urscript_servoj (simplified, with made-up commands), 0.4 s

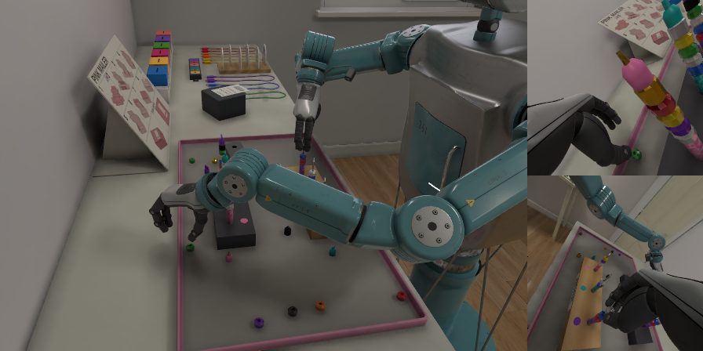R joints 74 40 -53 129 71 -81 18, 435 -78 127, 0 0 -100, 50 87 1, 9, tips 14 34 125, 24 57 126, 6 58 126. L joints 75 17 -48 62 50 -54 0, 732 102 53, 17 -10 -98, -84 50 -20, 40, tips 15 -19 124, 23 -75 125, 7 -74 125. Torso joints 204. Base. Camera 686 693 547, -17 -83 -54, -98 18 3
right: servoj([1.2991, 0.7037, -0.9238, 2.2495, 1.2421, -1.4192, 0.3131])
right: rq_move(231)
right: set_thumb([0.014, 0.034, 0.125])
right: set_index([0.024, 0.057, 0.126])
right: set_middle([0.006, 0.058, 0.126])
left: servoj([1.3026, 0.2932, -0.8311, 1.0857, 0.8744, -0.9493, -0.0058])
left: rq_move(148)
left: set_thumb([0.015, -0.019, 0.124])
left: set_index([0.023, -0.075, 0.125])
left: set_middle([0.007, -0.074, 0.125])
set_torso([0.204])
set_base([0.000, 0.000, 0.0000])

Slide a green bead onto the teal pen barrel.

right: servoj([1.2693, 0.7117, -0.9374, 2.2522, 1.2121, -1.3960, 0.3028])
right: rq_move(255)
right: set_thumb([0.014, 0.036, 0.125])
right: set_index([0.024, 0.056, 0.126])
right: set_middle([0.006, 0.057, 0.126])
left: servoj([1.3107, 0.2418, -0.8361, 0.9781, 0.8712, -0.8958, -0.0431])
set_base([0.000, 0.000, 0.0001])
